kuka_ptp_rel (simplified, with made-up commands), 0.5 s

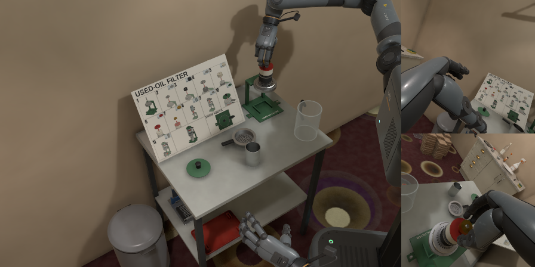R joints 47 103 -49 91 140 -74 -75, 491 -452 993, 2 0 -100, 30 95 0, 36, tips 17 20 124, 26 73 124, 6 73 124, -13 40 67. L joints -31 59 7 112 -19 37 132, 455 295 991, 23 -92 -31, -92 -10 -38, 96, tips 17 13 122, 29 -106 123, 6 -107 125, -18 -107 121. Torso joints 615. Base. Camera 478 924 1978, 15 -69 -71, -99 -16 -6

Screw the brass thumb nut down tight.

R: PTP_REL {A1 8.81, A2 -15.92, A3 -0.30, A4 -13.25, A5 -10.14, A6 -30.38, A7 -29.61}
R: GRIP(29.6)
R: SET_thumb({thumb_x -0.3, thumb_y 2.7, thumb_z 0.9})
R: SET_index({index_x 0.3, index_y -1.5, index_z 0.0})
R: SET_middle({middle_x 0.0, middle_y -1.5, middle_z 0.0})
R: SET_ring({ring_x 0.1, ring_y -1.0, ring_z -0.1})
L: PTP_REL {A1 -0.21, A2 0.02, A3 0.23, A4 0.25, A5 -0.01, A6 -0.06, A7 0.07}
SET_base({forward 0.0, left 0.0, turn_left 0.05})
